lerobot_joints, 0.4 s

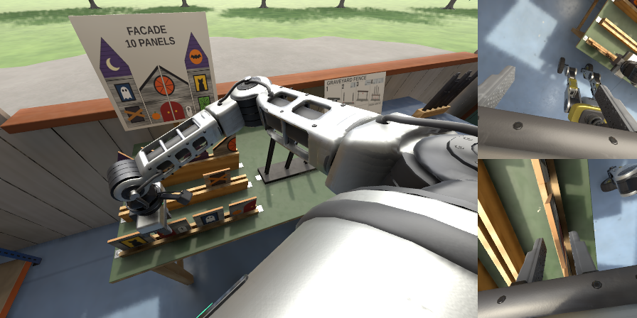R joints 82 12 -105 99 -101 75 18, 364 11 99, 0 0 -100, -95 32 0, 33. L joints 154 43 -126 72 -52 116 -157, 401 331 559, 0 0 -100, 0 -100 0, 110. Torso joints 478. Base. Head -37 47. Camera 104 -48 551, 55 -41 -73, -60 -80 0
{"right_j1.pos": 81.7, "right_j2.pos": 12.2, "right_j3.pos": -104.7, "right_j4.pos": 98.9, "right_j5.pos": -100.6, "right_j6.pos": 75.2, "right_j7.pos": 17.8, "right_grip.pos": 30, "left_j1.pos": 154.3, "left_j2.pos": 43.2, "left_j3.pos": -126.2, "left_j4.pos": 71.9, "left_j5.pos": -52.4, "left_j6.pos": 115.6, "left_j7.pos": -157.3, "left_grip.pos": 100, "t1.pos": 478.3, "forward.pos": 0.0, "left.pos": 0.0, "turn_left.pos": 0.0, "pan.pos": -36.9, "tilt.pos": 47.0}

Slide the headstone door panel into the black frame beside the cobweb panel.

{"right_j1.pos": 81.2, "right_j2.pos": 12.0, "right_j3.pos": -105.2, "right_j4.pos": 98.5, "right_j5.pos": -101.2, "right_j6.pos": 74.8, "right_j7.pos": 17.8, "right_grip.pos": 30, "left_j1.pos": 154.3, "left_j2.pos": 43.2, "left_j3.pos": -126.2, "left_j4.pos": 71.9, "left_j5.pos": -52.4, "left_j6.pos": 115.6, "left_j7.pos": -157.3, "left_grip.pos": 100, "t1.pos": 478.3, "forward.pos": 0.0, "left.pos": 0.0, "turn_left.pos": 0.0, "pan.pos": -36.8, "tilt.pos": 47.0}
